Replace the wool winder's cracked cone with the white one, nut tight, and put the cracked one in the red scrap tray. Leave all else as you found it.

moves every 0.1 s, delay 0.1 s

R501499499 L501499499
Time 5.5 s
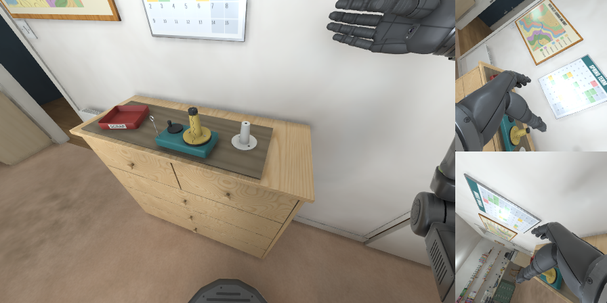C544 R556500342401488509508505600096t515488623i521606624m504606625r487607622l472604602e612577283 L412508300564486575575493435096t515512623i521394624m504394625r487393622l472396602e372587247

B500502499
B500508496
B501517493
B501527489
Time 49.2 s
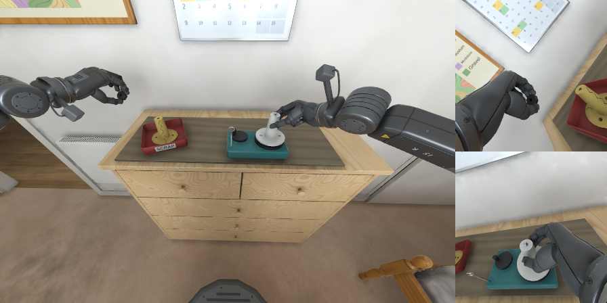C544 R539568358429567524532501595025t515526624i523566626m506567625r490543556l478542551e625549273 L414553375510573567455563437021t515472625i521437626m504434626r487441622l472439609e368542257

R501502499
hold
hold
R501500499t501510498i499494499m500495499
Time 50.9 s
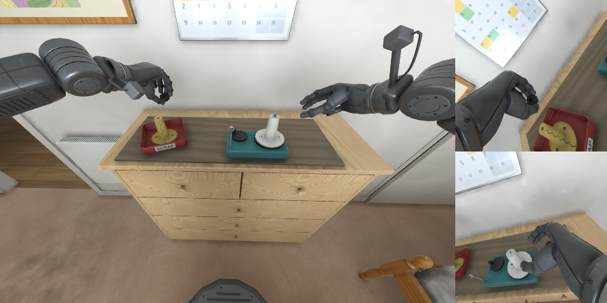C544 R558551350429564529539501592050t515514624i524579625m506579625r490540563l479540557e632546258 L454551370506588547453544424021t515472625i521437626m504434626r487441622l472439609e380529274

R543483470500514499500r500500502l500500501 L558496492489500501500e539475529
R544484470500514499500 L558496492490500501500e542476527
R543484470500514500500 L557496492490500501500e545478525
R543483470500514500500l501499501 L558496492490500501500e548481524
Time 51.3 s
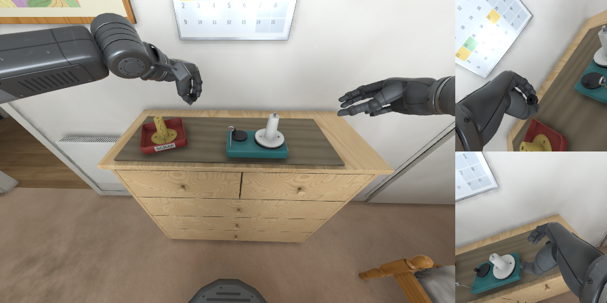C544 R576544339436564543556500583050t515514624i524579625m506579625r490540566l478540558e637548243 L477550366504594534453532418021t515472625i521437626m504434626r487441622l472439609e395520285

R542484470500514500500 L557496492490500501500e550484522
R540485472500514499500 L557496493490500501500e552487520
R535487475500512499500 L557497492490500501500e555490518
R528488480500510499500 L557498492490500501500e556493515
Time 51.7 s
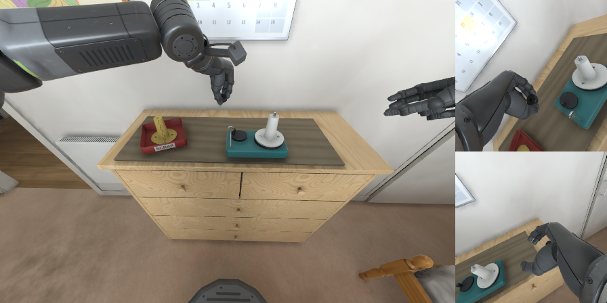C544 R594538328446564554571500571050t515514624i524579625m506579625r490540566l479539559e638551230 L500549363502598519452518414021t515472625i521437626m504434626r487441622l472439609e415513295

R516493488 L556501493491500501500e558497513
R505496495500502500500 L555502493492500501500
L552506493493500501500
L547508494494500501500
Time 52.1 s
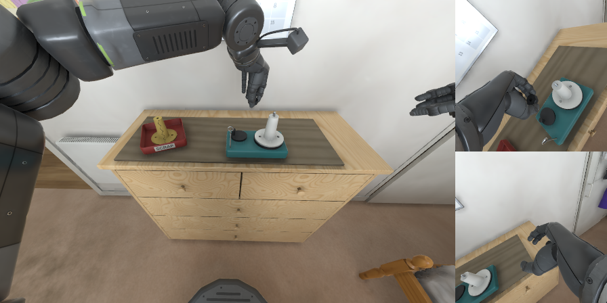C544 R600536324450564558575500566050t515514624i524579625m506579625r490540566l479539559e638552225 L523550360500600507452506413021t515472625i521437626m504434626r487441622l472439609e437511300

L538508494496500500500
L527505495497500500500e529512503
L513503497e516510503
hold
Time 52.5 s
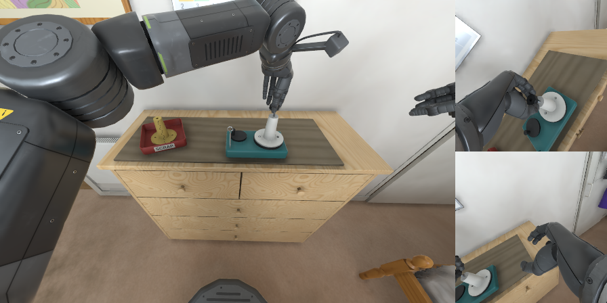C544 R599536324450564558575500566050t515514624i524579625m506579625r490540566l479539559e637552225 L538554358499600500452500412021t515472625i521437626m504434626r487441622l472439609e455517302

L499499499
hold
hold
hold
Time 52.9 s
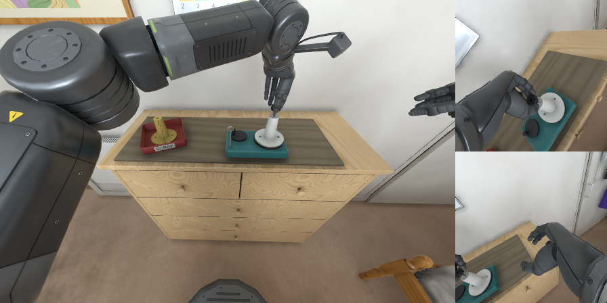C544 R599536324450564558575500566050t515514624i524579625m506579625r490540566l479539559e638552225 L538554358499600500452500412021t515472625i521437626m504434626r487441622l472439609e455517302

hold
R498498499 L497499499
hold
hold
R498499499 L498499499
